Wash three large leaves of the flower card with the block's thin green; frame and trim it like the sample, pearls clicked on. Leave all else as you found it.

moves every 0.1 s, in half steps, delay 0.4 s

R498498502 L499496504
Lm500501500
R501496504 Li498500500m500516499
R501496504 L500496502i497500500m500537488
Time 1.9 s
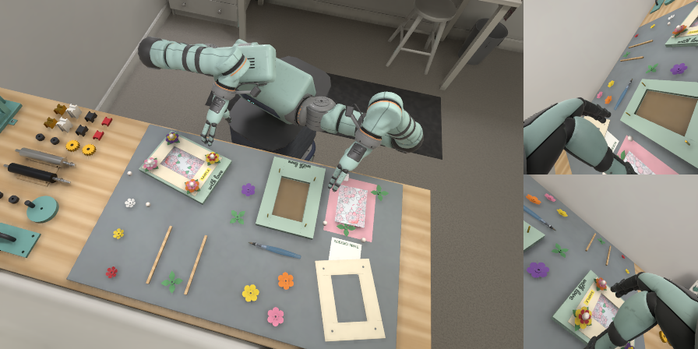C562 R474688387500600500443500418081t513490603i518589604m503590605e424664442 L560684351500600500557500582081t513510603i518411604m503410605e620693389

Li496500500m501547468
Li497500500m502535463
hold
Li499500500
Lm500502494
Li500501500m500500496
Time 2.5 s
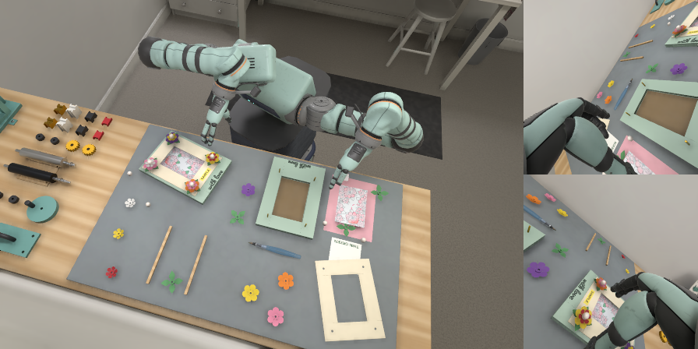C562 R474688387500600500443500418081t513490603i518589604m503590605e424664442 L560684351500600500557500582063t513510603i514411604m504459577e620693389

L503508508500508500500t500494501i500506501m500500497
L506528515500522500500t500491500i500511497
L514548522500534500500t500488495i500515489
L519564527500544500500t500487488i500513487e531558528
L516560526500544500500t500489487i500510490
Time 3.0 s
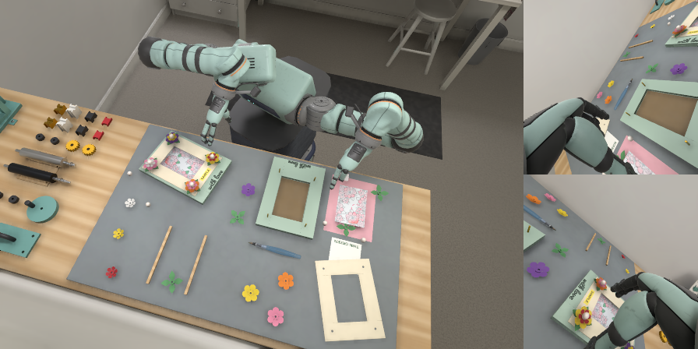C562 R474688387500600500443500418081t513490603i518589604m503590605e424664442 L560685351500600500559500581058t513509604i513414605m505464563e620694390

L511544518500534500500t500489491i500508496
L506524513500520500500t500492496i500503499
L503508508t500497499i500503500
L501498504i500501500
Lt500497499i501505499m500500499
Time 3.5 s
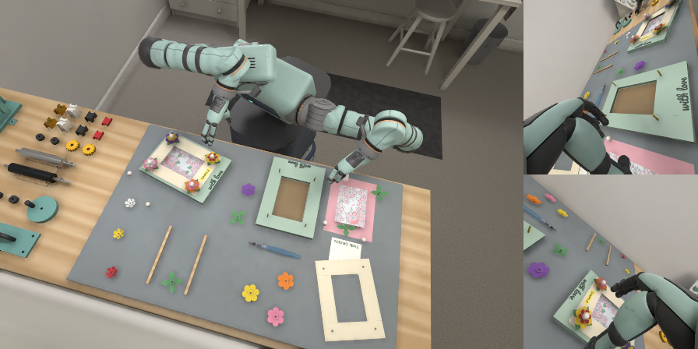C562 R474688387500600500443500418081t513490603i518589604m503590605e424664442 L564701357500600500584501555028t513490592i513434592m505464563e628707397

Lt500499500i500501500
Lt500498499i500503499
Lt501499500i500498500
L501492506
hold
L499494504
hold
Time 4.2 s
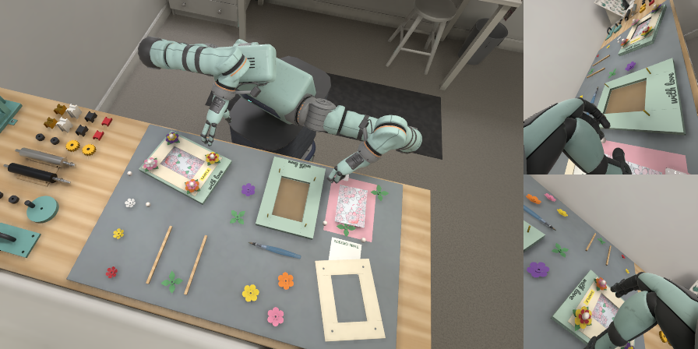C562 R474688387500600500443500418081t513490603i518589604m503590605e424664442 L564702357500600500585500552020t513484590i514439591m505464562e628708398

hold
hold
R501492504 L501490504
R501482506498500500500e504476514 L503482506e503480504
R501470508e508456525 L503472506e506466509
R504460510e510448525 L503462508498500500500e508454511
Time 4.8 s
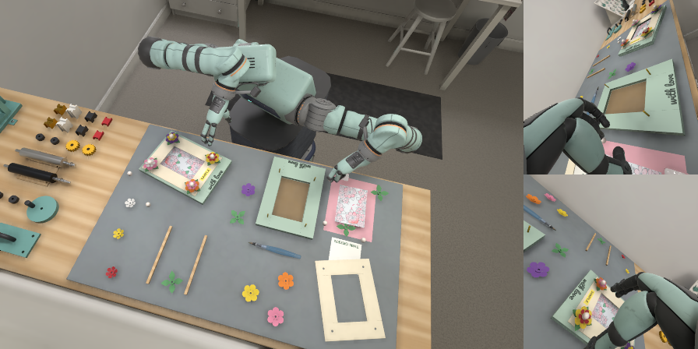C562 R474688387500600500443500418081t513490603i518589604m503590605e424664442 L564702357500600500585500552021t514484590i514437591m505464562e628708398

R501458506e510446523 L501458506e507448509
R501450504498500500500e512440525 L499452504e507442507
R500446502e516438526 L501444504e505440505
R498452502e513446520 L501450504e505444505
R498456502e510452517 L498454502e505450505
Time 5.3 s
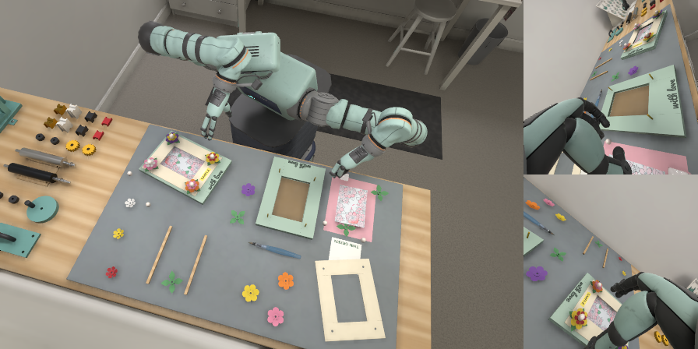C562 R475680388499600499443499418081t513490603i518589604m503590605e427652449 L565693358499600499585501552021t514484590i514437591m505464562e630698401

R498460502e510454513 L498458502498500502500e505452505
R498460502e510454513 L498460502e507452507
R501460504e510454513 L501460504e507450507
R501460504e511454511 L501458504e505448505
R498456502e512452513 L498454502e504446503
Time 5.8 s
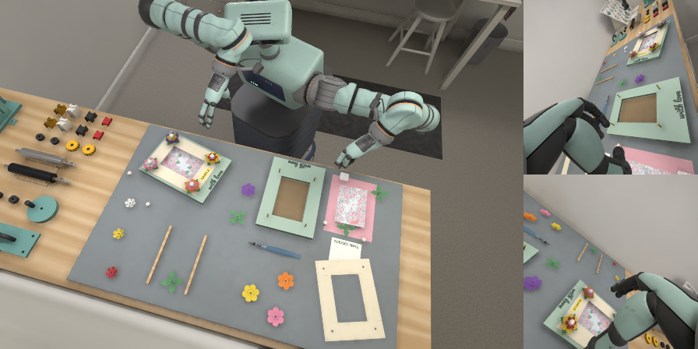C562 R475667389499600499443499418081t513490603i518589604m503590605e431636455 L565681358499600499585501552021t514484590i514437591m505464562e632683403

R498456502e512452513 L498454502e502444504
R498458502e511454511 L498458502e505446505
R498458502e511456511 L498458502e505446505
R498460502e513456509 L500458502e502448504
R498460502e513456509 L500458504e502450504
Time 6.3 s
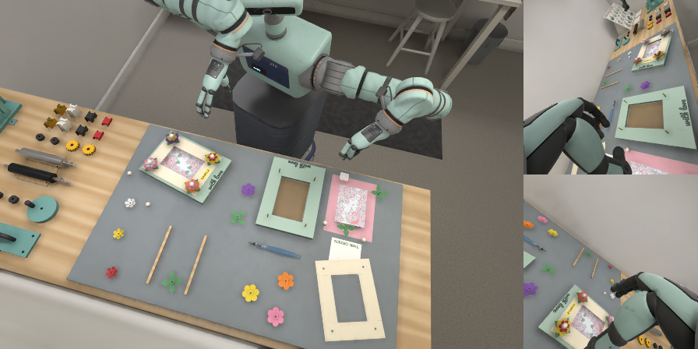C562 R475656389499600499443499418081t513490603i518589604m503590605e434622460 L565669358499600499585502552021t514484590i514437591m505464562e633668405

R498458502e513456509 L498456502500500500500e502448504
R498458502e513456509 L498458502e500448502
R498458502500500500500e513456509 L498458502e502448504
R498460502e513458507 L498458502e503448506
R498460502e513458507 L500458502500500498500e500450504
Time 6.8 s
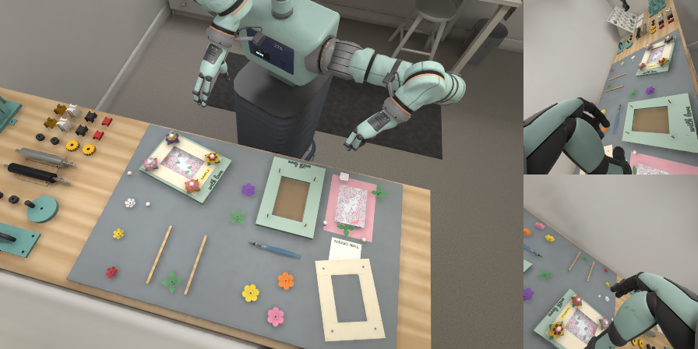C562 R475645388499600499443499418081t513490603i518589604m503590605e437609463 L565658358499600499585502552021t514484590i514437591m505464562e635654406

R498460502e513458507 L498458502e500450502
R498458502e513458507 L498456502e500450504
R498462502e513460505 L498460502e502454504
R498462502e513460505 L498462502e502454504
R498464500500500498500e513460505 L498462502e502454504
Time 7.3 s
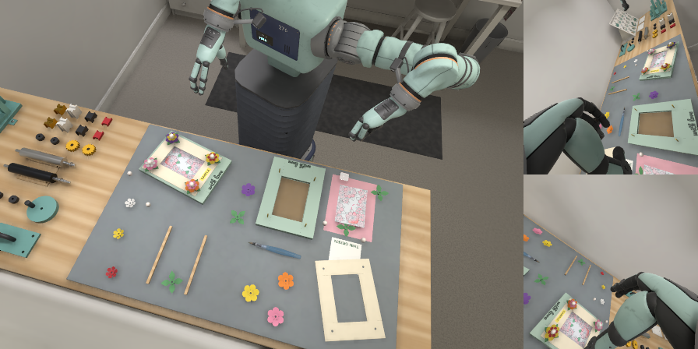C562 R474634388499600499443499418081t513490603i518589604m503590605e440596466 L565647358500600500585501552021t514484590i514437591m505464562e635640408

R498470502e510464503 L498468502500500500500e502458504
R498480502500500500500e508472501 L498478502e502470502
R496490502e506484499 Le500488498
R498496502500500500500
R498496502
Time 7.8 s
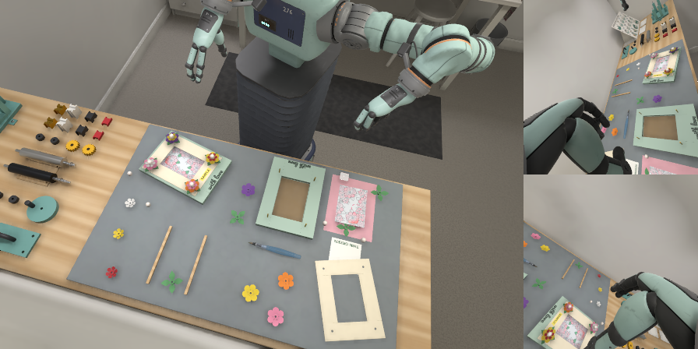C562 R474624388500600500443500418081t513490603i518589604m503590605e443585468 L565638358500600500585500552021t514484590i514437591m505464562e636627409

L498494502500500500500
hold
R501494506
B502500503
B507501515
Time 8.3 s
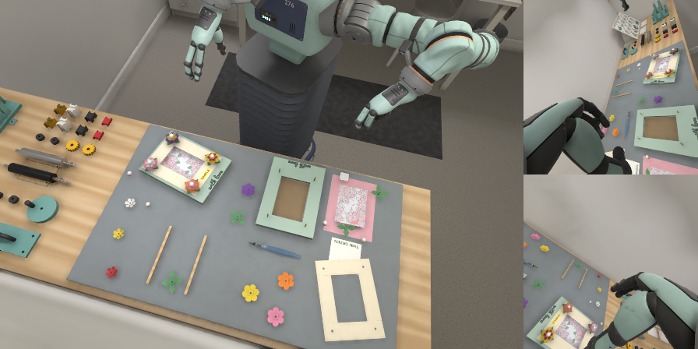C562 R474624387500600500443500418081t513490603i518589604m503590605e444583469 L564637357500600500585500552021t514484590i514437591m505464562e636626409

B515503532
B524505547
B529507557
B532508563
L500496500 B532508564
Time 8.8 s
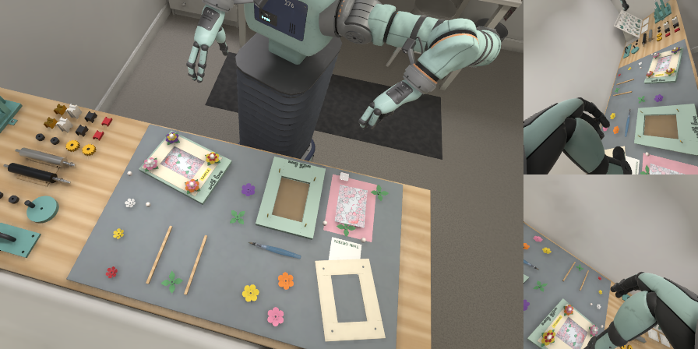C562 R478623383500600499447499415081t513490603i518589604m503590605e444583461 L570636357500600500583500556021t514484590i514437591m505464562e638625411

B530507559
B524505549
B517504535
B509502518
hold
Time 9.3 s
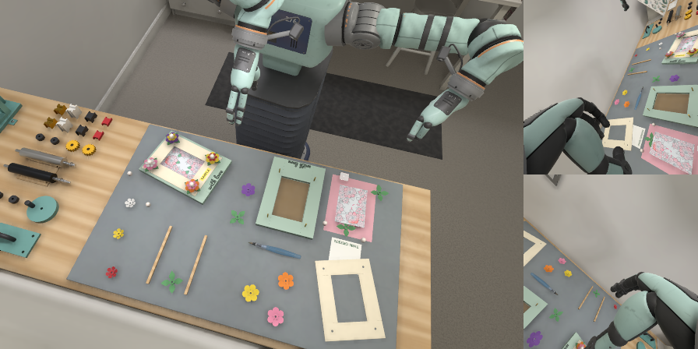C562 R499624355500600500468500405081t513490603i518589604m503590605e448583426 L595637351500600500568500574021t514484590i514437591m505464562e649626421

hold
hold
hold
hold
L500526500500502500500
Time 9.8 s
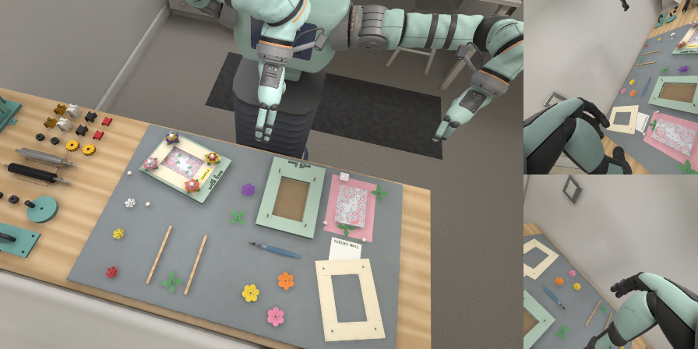C562 R507623350500600500474500403081t513490603i518589604m503590605e450582416 L602637353500600500563500578021t514484590i514437591m505464562e652626425

L499556504500504500500
L500584506500506500500
L500608508500508500500
L500620506500510500500
L501624504498510500500
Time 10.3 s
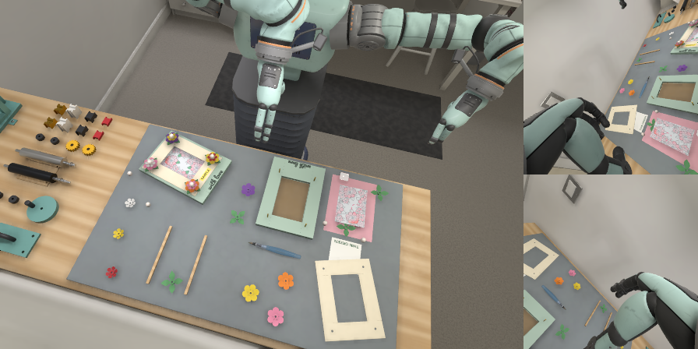C562 R507624349500600500474500403081t513490603i518589604m503590605e451583416 L602643352500600500564500577021t514484590i514437591m505464562e653629426

L501624504498508500500
L500624506500508500500
L500624506500508500500
L500622506500508500500
L501616504500506500500
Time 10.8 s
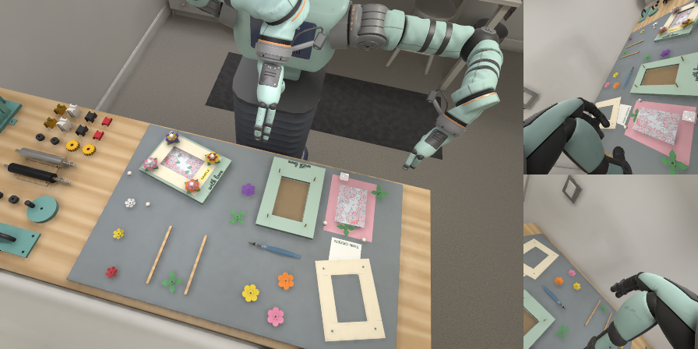C562 R507624349500600500474500403081t513490603i518589604m503590605e451583416 L603678353500600500570500571021t514484590i514437591m505464562e655644432

L501608504498504500500
L499582504498504500500
L499554504
L499526504
hold
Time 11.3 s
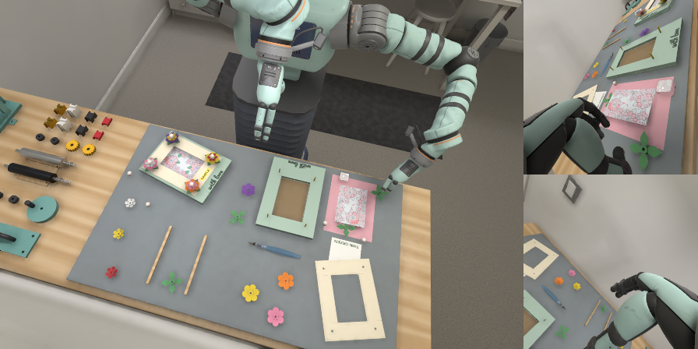C562 R507624350500600500474500403081t513490603i518589604m503590605e451583416 L603712354500600500575500567021t514484590i514437591m505464562e652661434

hold
hold
L497508503t500497500i500502500
L497522505t500495500i500504500
L497520503i500504500
L500510502i500504500
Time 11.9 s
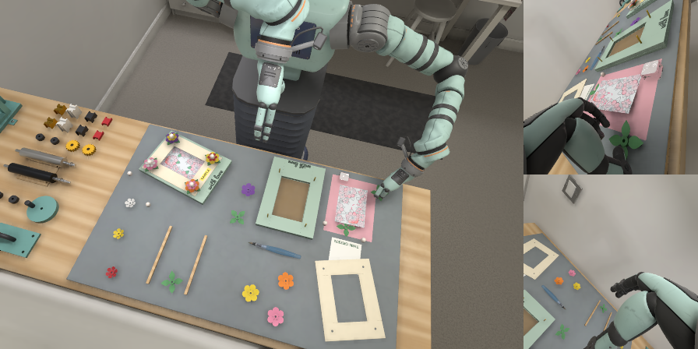C562 R507624350500600500474500403081t513490603i518589604m503590605e451583416 L603720354500600500575500566021t514484590i514437591m505464562e651666434

L499502504i500504500
L499498504t500499500i500504500
Lt500498500i500504500
Lt501497500i501504500m500500501
Lt501497500i501504500
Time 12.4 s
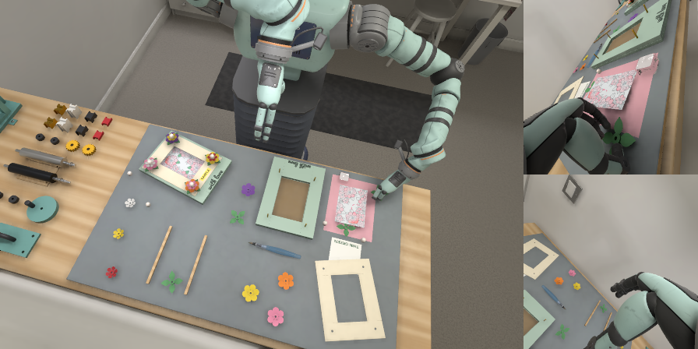C562 R507624349500600500474500403081t513490603i518589604m503590605e451583416 L603725354500600500575500566013t514479590i514442591m505464562e650669435

Lt500497500i500504500
Lt500497500i500504501
Lt500497500i500504501
Lt500497500i500505500
Lt500497500i501505500
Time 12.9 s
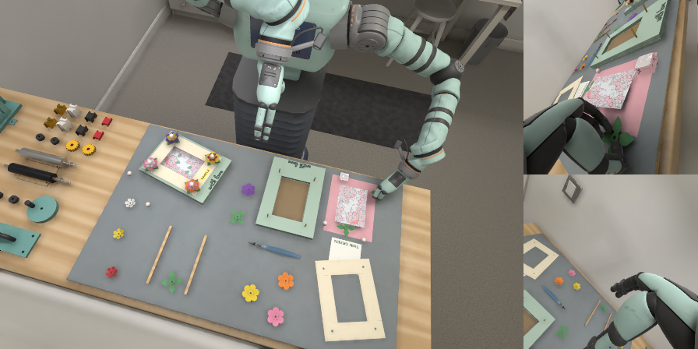C562 R507624350500600500474500403081t513490603i518589604m503590605e451583416 L603725354500600500575500566007t515476590i515448591m505464563e650669435

Lt500501499i500501499
Lt500498498i501503498m500500498
L500496502m500500497
L498482501t501496498i501504498
L497468497m500500497
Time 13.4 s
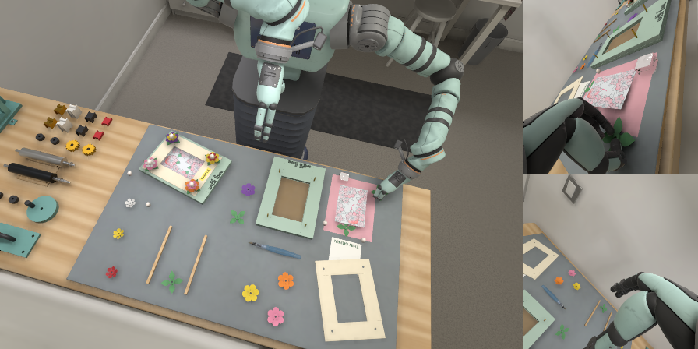C562 R507624350500600500474500403081t513490603i518589604m503590605e451583416 L603724354500600500575500566003t515473591i515452593m505464563e650669434

L495462470m500500497
L492462434e487498435
L485474402m500500497e469516408
L484488381e452526393
L484496374e439528390
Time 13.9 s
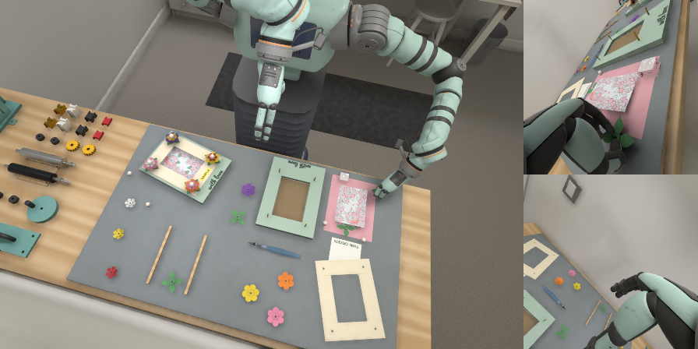C562 R507624350500600500474500403081t513490603i518589604m503590605e451583416 L603721353500600500575500566003t515474590i516452592m505464559e650667431

L482498376e426524391
L483506386e420520400
L485518403
L489530446
L496532484
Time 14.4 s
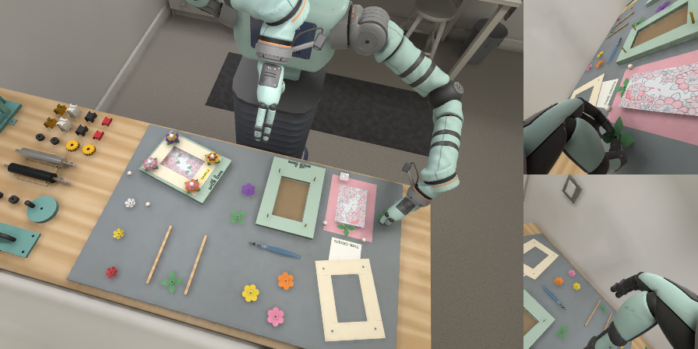C562 R507624349500600500474500403081t513490603i518589604m503590605e451582416 L599717323499600501575500566003t515474590i516452592m505464556e636672403

L500520500
L501504504
L499498504
hold
hold
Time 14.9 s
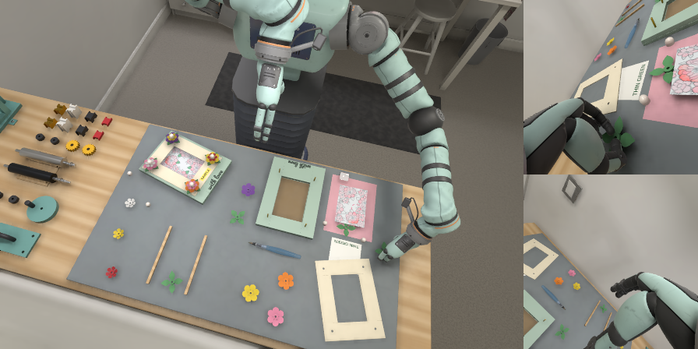C562 R507624349500600500474500403081t513490603i518589604m503590605e451582416 L597724305499600501575500566003t515474590i516452592m505464555e624675391

hold
L499498504t500498499i500502499
L499498504t500501500i500501500
Li500499500
Lt500502500i500498500
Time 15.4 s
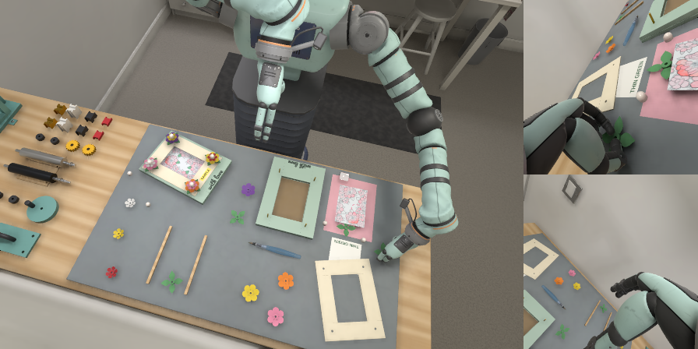C562 R507624349500600500474500403081t513490603i518589604m503590605e451582416 L597724305500600500575500566003t515474590i516452592m505464555e624676391

Lt500503500i500497500
L500492502t499507501i499490500m500500503
L500476502t499508500i498486500m500500505
L497456503t499507500m500500505
L497438503t499503500m500500504
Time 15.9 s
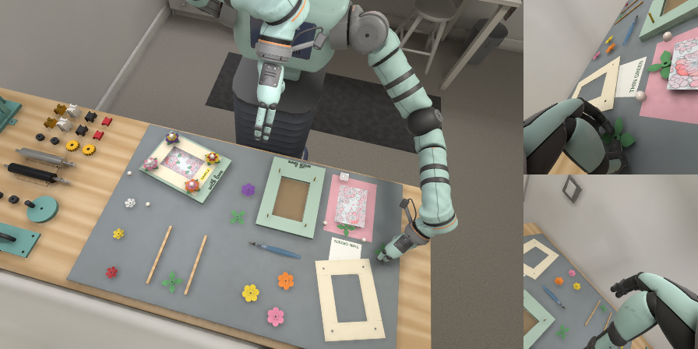C562 R507624350500600500474500403081t513490603i518589604m503590605e451582416 L597725306500600500575500566005t515475590i516451592m505464555e624676391

L499428504
L500438502
L500456502
L498476501
L500490502
